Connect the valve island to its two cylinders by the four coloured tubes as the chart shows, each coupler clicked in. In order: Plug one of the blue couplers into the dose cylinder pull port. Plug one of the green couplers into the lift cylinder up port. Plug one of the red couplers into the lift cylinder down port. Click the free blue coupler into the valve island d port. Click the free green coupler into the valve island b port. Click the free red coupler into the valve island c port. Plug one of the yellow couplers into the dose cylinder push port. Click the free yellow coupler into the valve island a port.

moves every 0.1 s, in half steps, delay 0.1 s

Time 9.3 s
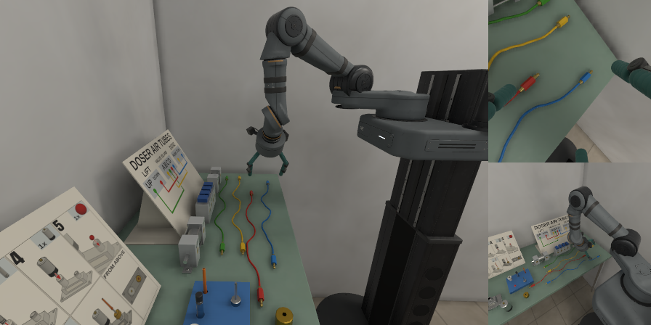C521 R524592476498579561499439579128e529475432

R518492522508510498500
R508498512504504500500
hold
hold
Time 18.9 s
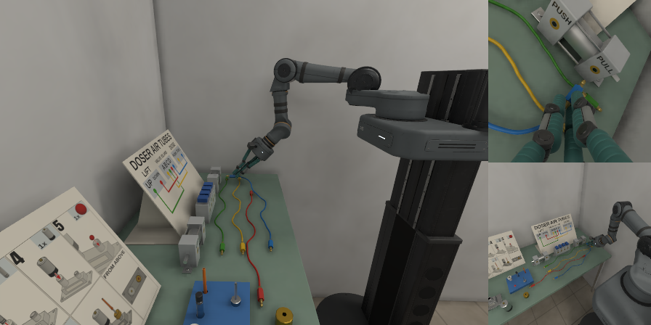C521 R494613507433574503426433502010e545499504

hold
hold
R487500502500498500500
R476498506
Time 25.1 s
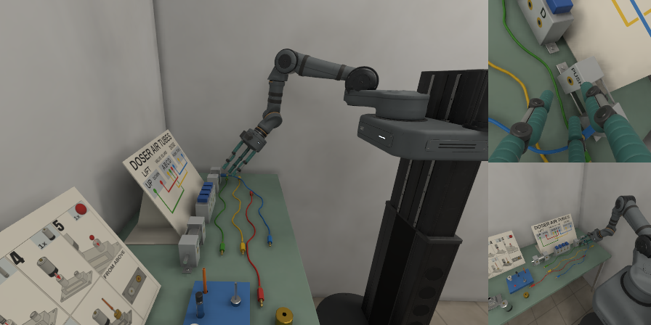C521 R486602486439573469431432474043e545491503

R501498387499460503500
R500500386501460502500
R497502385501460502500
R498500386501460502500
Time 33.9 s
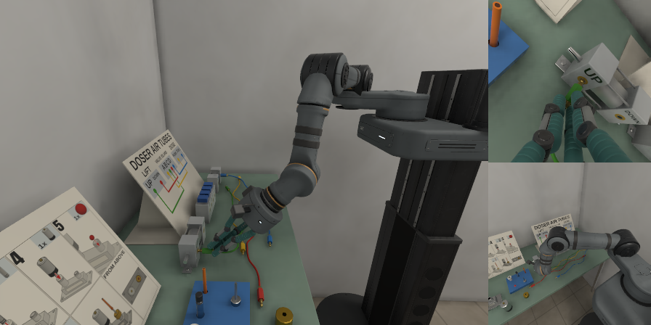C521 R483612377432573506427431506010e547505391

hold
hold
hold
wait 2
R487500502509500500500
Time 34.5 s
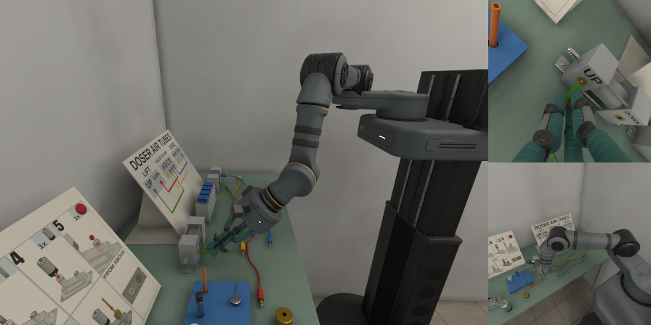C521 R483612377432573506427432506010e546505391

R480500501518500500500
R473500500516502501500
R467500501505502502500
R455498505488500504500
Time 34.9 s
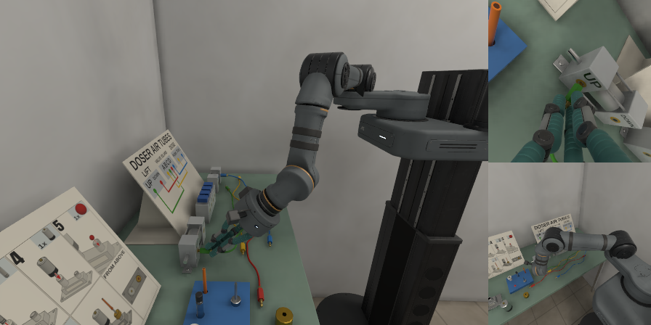C521 R481612376434574513426433501010e544505386

R443500507478498505500
R441500508474500506500
R452500507475502508500
R492508497510500502500
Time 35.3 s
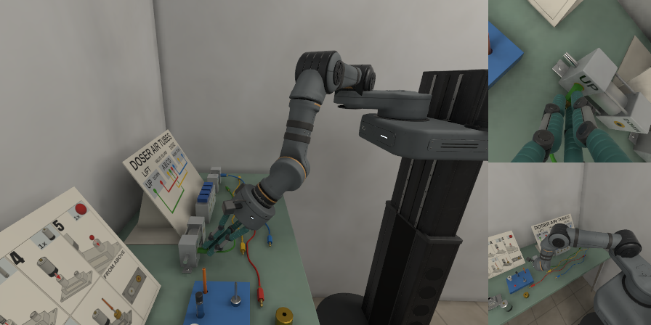C521 R480612377435576500425435511010e543504396

R491508496520500499500
hold
hold
hold
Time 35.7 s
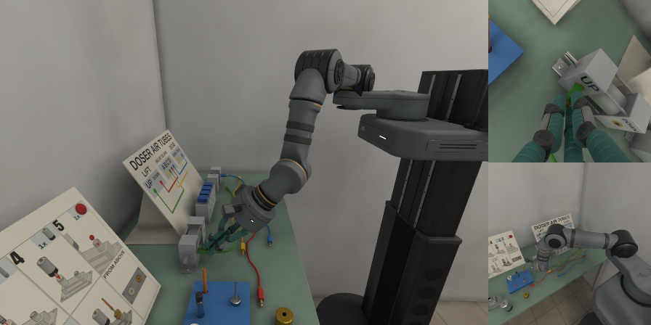C521 R480612376435576507424435505009e543503391

R489506501
R491506500
R494504501
R496502500
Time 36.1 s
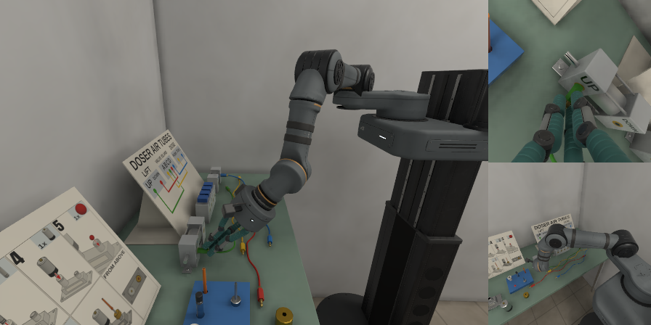C521 R480612376435576506424435505009e543503391

R494502501499500503500
R485502501501500506500
R474502502503502510500
R464502500509502509500
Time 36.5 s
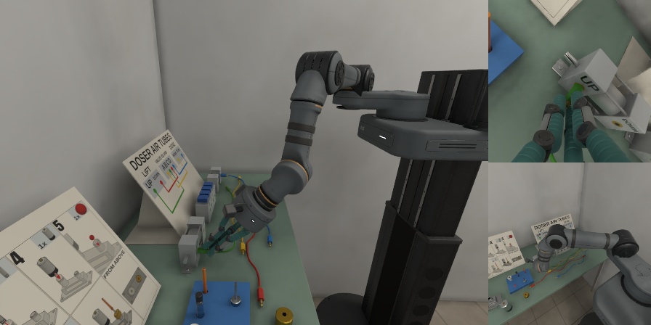C521 R480612376433574507426433505009e544505390

R456502502512500505500
R456502502496500506500
R460502505481500507500
R471502504481500507500
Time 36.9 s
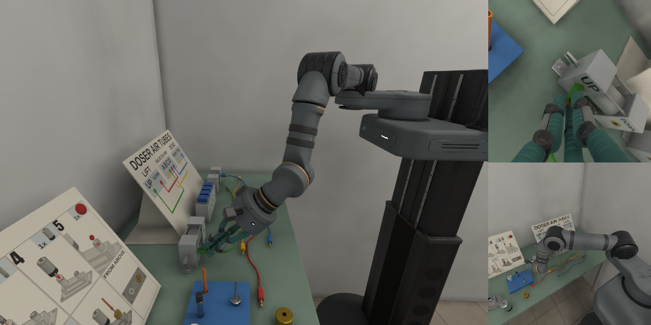C521 R480612376434574508426433504010e543505389

R481502503
R492504502502502508500
R498504501505502506500
R499504503
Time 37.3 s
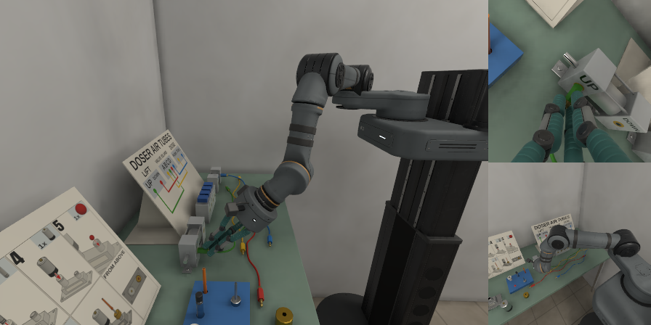C521 R480612376431573505428431507010e545505392

hold
hold
R496502502502502499513
R496500500
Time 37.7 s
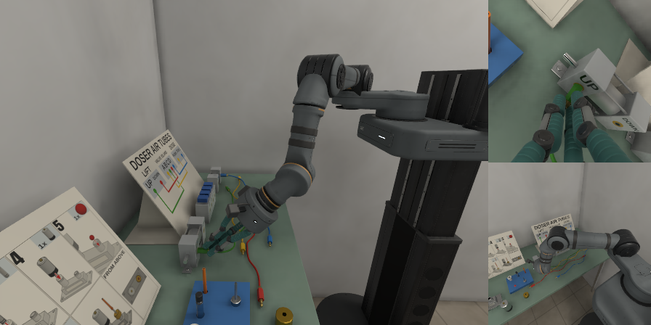C521 R480612376431572505428431507010e545505391

hold
R497496499500498500512
R508476498500490500500
R520456499499480503516
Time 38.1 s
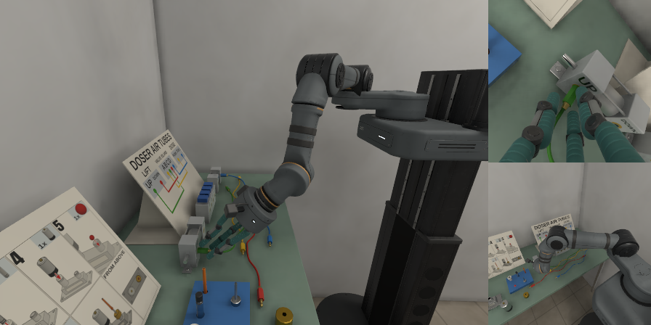C521 R480610376431573504428431504026e545503392

R531454495497470504500
R537464493497464504500
R539480484499462503500
R539494480498460501500
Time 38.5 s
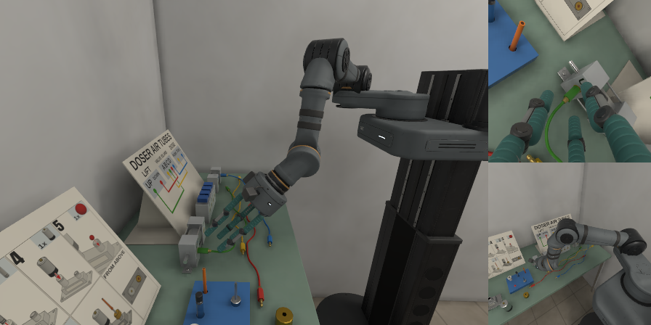C521 R486603375430571489430429490042e550496399

R541502479498460501500
R540502482496460502500
R542502481496460502500
R540500482496460502500
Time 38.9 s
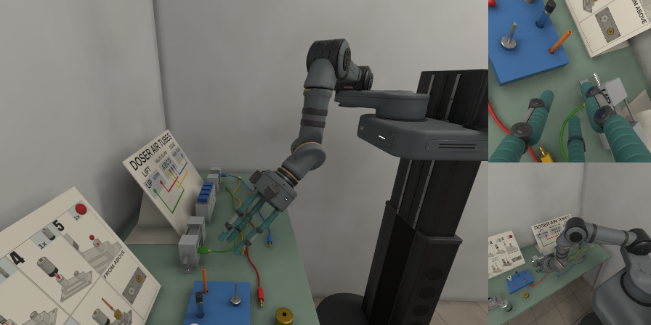C521 R495602371435569468437428472042e554496408

R539500480496460502500
R539502480496460502500
R542502481499460503500
R540502482499460503500
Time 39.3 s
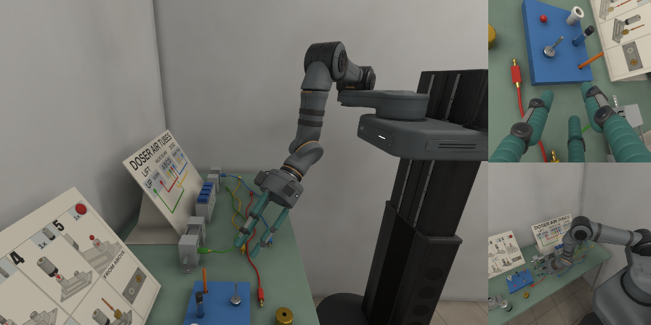C521 R505602367447567448451426454042e554496416

R537502481496460502500
R533510481496460502500
R521528476496460502500
R509544473496462502500
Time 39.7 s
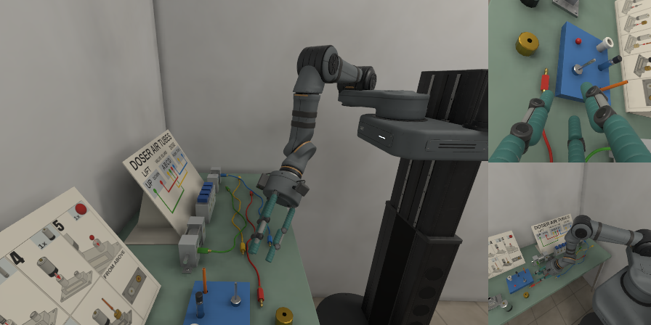C521 R512605362463565434468424444042e549500420

R501548475498470501500
R494540480498480501500
R495524491500490500500
R499508498
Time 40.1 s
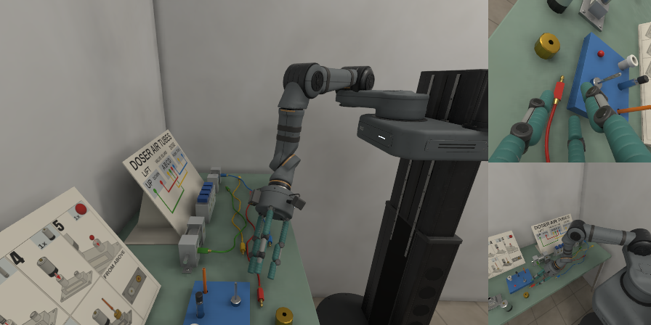C521 R511613358473564428478423440042e542509421

hold
hold
hold
hold
R500502500504494500478
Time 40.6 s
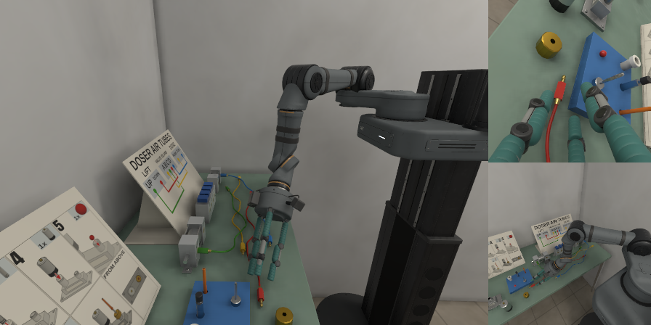C521 R511613358473564428478423440042e542509420

R499504503511488499500
R496506506513486498500
R496508506514486497500
R498506505514486497500
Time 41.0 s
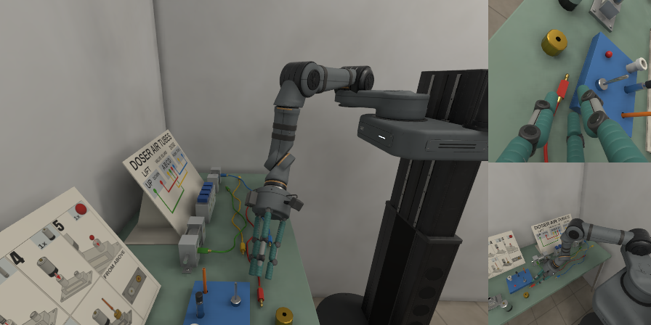C521 R511614359480570431482428433022e538506420

R498506505515484499500
R499508507514484497500
R498506505516486496500
R497506504516486496500
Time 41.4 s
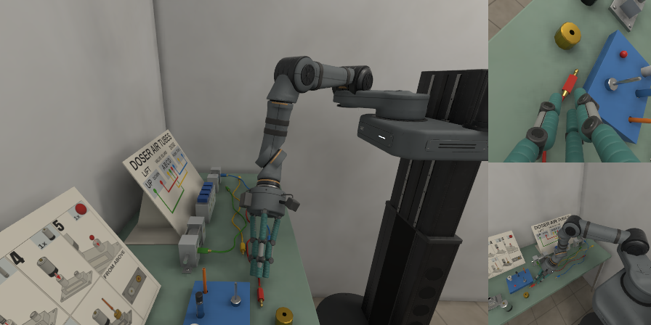C521 R511616360489577437489436424020e534503417

R500508504514486497500
R500508504515484499500
R500508504515486499500
R499512503513488498500
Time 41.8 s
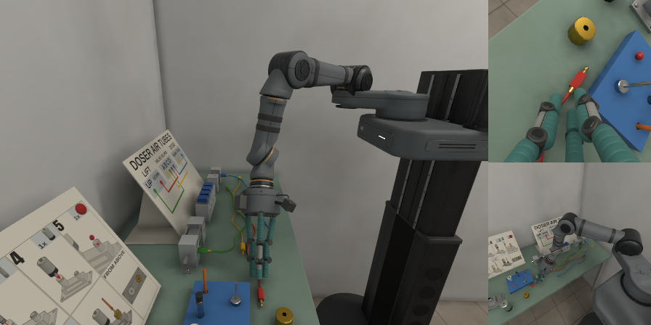C521 R510617361496583444496444417020e531501414

R501518502510490497500
R500520500
R499520498502498499480
R501514497
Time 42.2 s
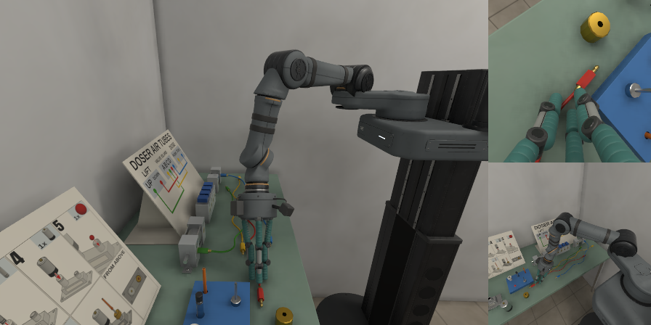C521 R510620361501586450502450414020e528502410

hold
hold
R506510495500500500500
hold
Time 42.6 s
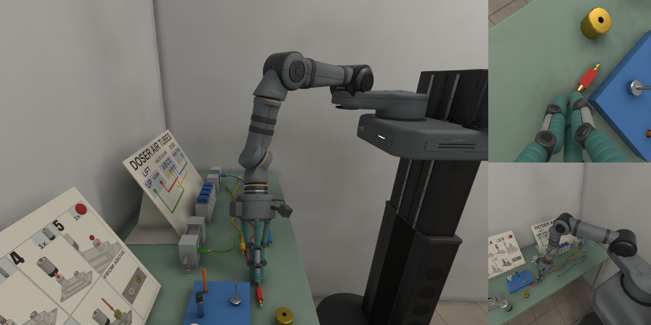C521 R509621362500587450502450413006e528502410

R507506496
R505498511
R506490526
R502492539
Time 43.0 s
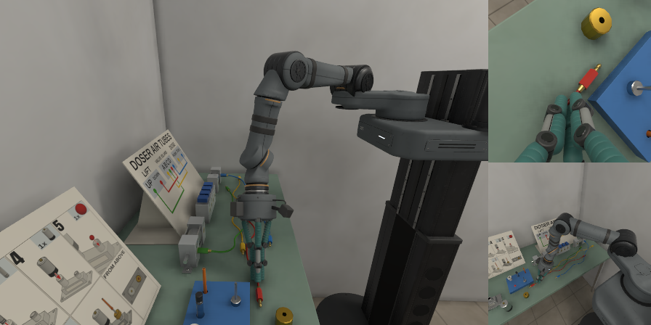C521 R510621363500587450502450413005e528501412

R500500540499500498515
R498506528
R499502507500500500500
hold
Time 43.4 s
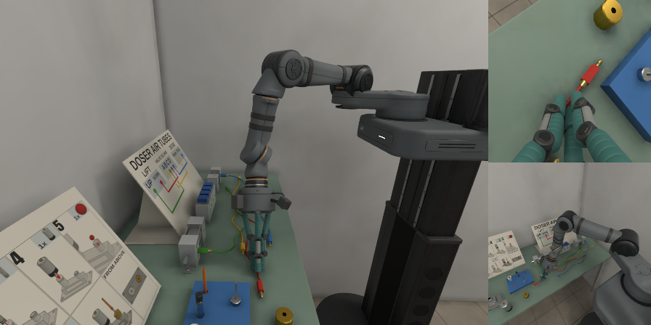C521 R510620370501587450501450414015e527501417

R502494499
R500480504
R498464505498500501522
R498458501491500500500e507472523
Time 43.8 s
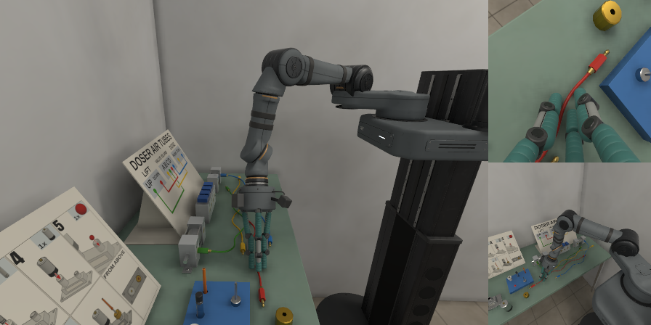C521 R510617370500587450501450413020e527497417

R500466491484500499500e505488527
R501484484479500497500e501516529
R500502478477500498500e496538522
R500510482479500499500
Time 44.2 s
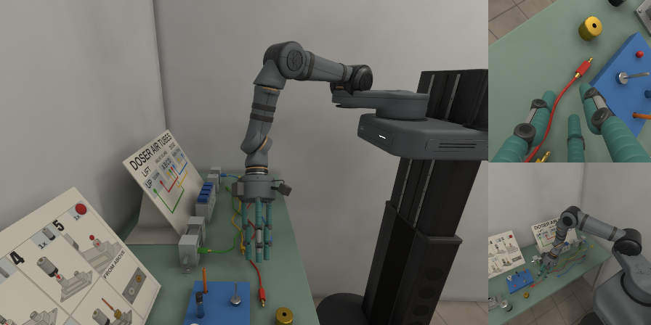C521 R510612368500580440501440420042e528499423

R500504487485500501500
R500502496
hold
hold
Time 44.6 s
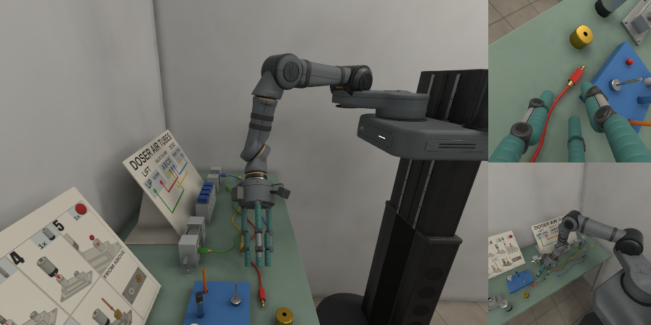C521 R510613366500575433501433425042e528502424

hold
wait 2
R502502499
hold
hold
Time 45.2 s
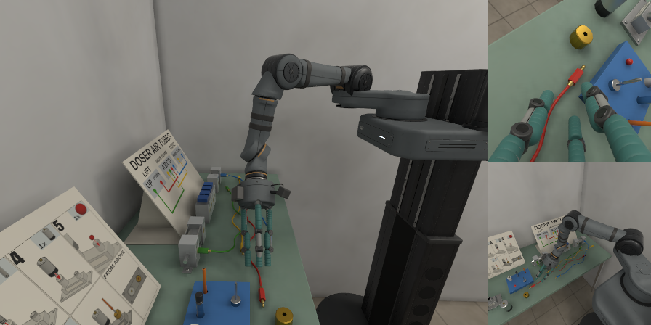C521 R510613366500575433501433425042e528503424

hold
R503500492499510498500
R506500481499520498500
R509500473500528500500
R509500469500534500478
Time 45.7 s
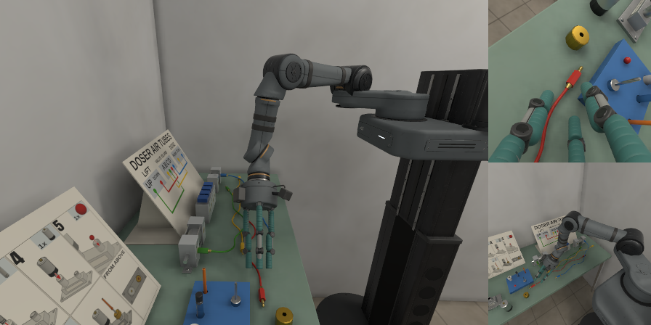C521 R511613363494574433493433426042e531502421

R509504469500536500500
R507512470500532500500
R502528477500520500500
R496538484
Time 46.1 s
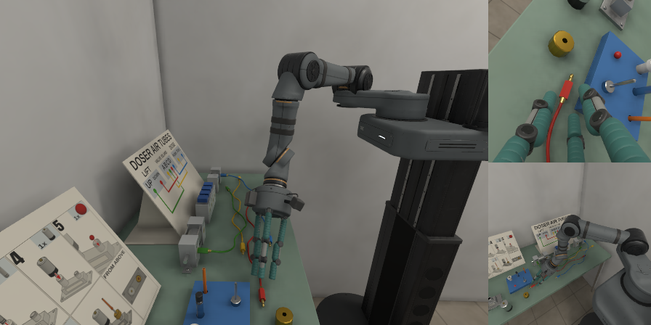C521 R513615356479574436476433430027e539504413

R495534491
R497524495499500503480
hold
R500512496502500499500
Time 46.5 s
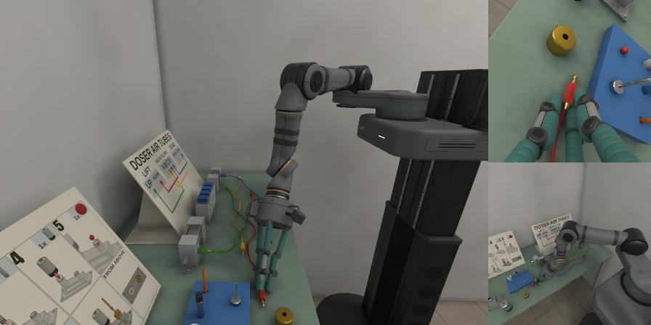C521 R512620355477573436476432431018e539509411

hold
hold
R498506496
R498500496
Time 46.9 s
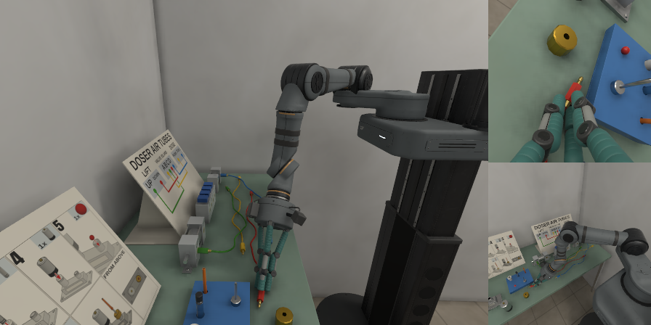C521 R512620355478574436476433430010e539509411

R498486496
R499470498
R501464502
R503470501
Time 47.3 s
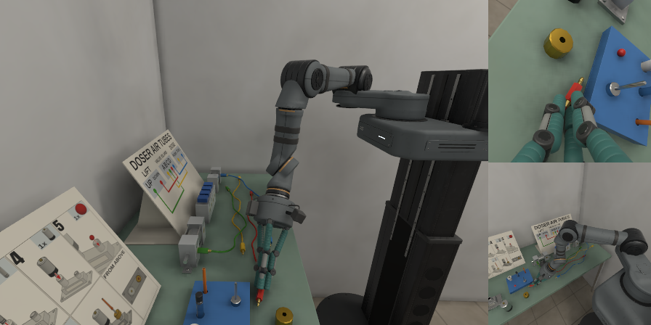C521 R512616354478574437475433430010e540504411

R501484497
R499496498
hold
hold
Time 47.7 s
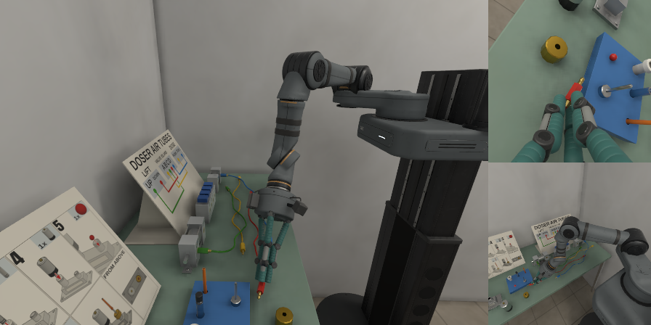C521 R512614354478574437475433430009e540502412

hold
hold
R495474507498506501500
R489446519496514502500e523454524
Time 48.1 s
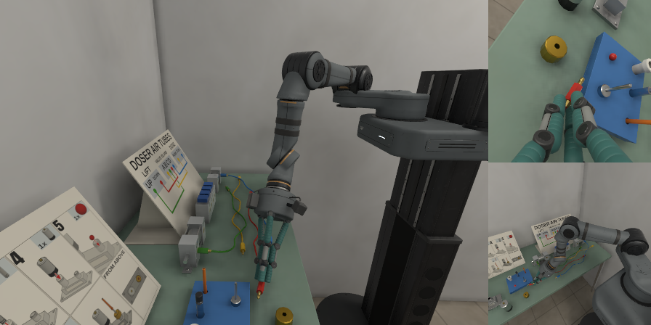C521 R512613354478574437475433430009e541500412

R486426534495522503500
R483424542493530504500
R479448547493534504500
R478480549495536503500
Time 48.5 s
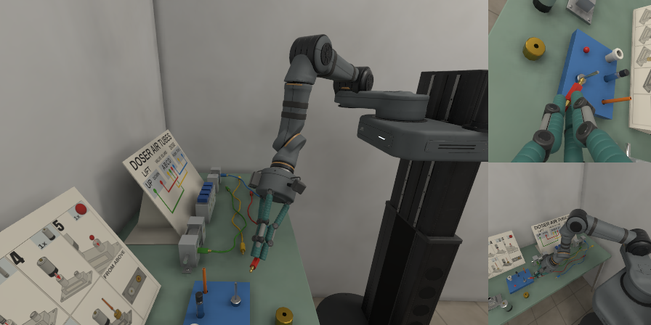C521 R509598362465571439465429439009e548489419

R478498549496538505500
R479502551496540505500
R482502552496540505500
R481500550497540504500
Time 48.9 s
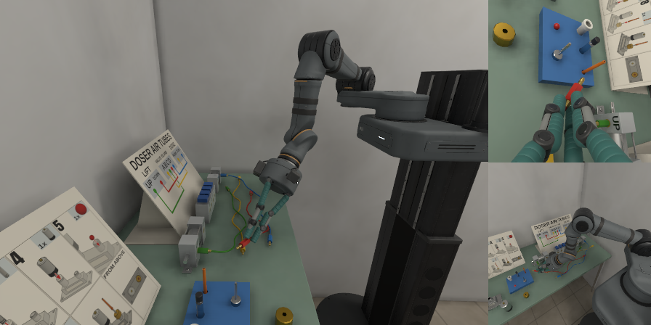C521 R504597373447567449451426454009e553490420

R479502551501540502500
R477502552503538501500
R479500551502538499500
R478500549502540499500
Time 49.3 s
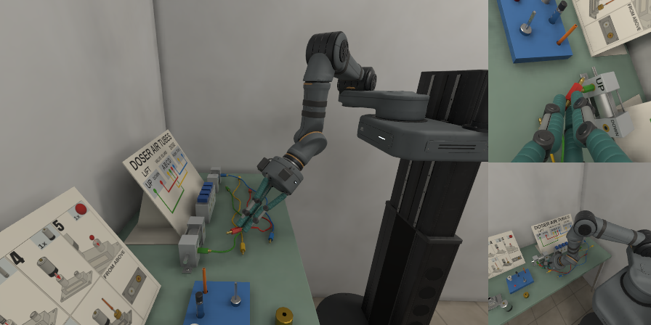C521 R500597384434567465441426469009e556490418

R480500548503540496500
R477502548503540496500
R475510544502538495500
R473522539502536495500
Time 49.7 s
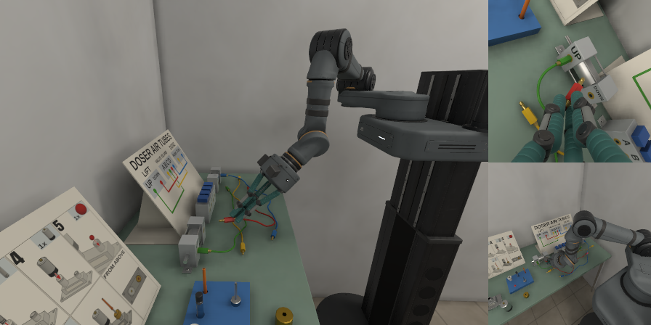C521 R496597393429569483433427485009e557489415

R472546528501534493500
R471564517501532493500
R474562506502524495500
R482548500500516496500
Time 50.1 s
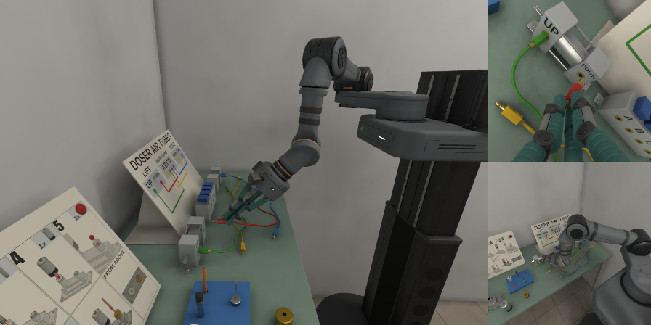C521 R490606399431572502428431503009e551496410

R493524499499508498500
R498506501
hold
hold
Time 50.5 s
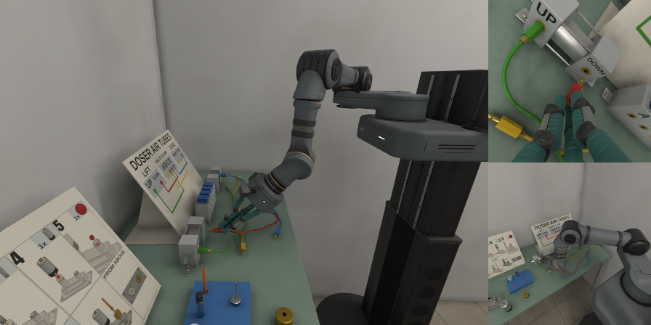C521 R488612400433574507427432508009e548501407

hold
hold
R492500497
R485500497502498499500
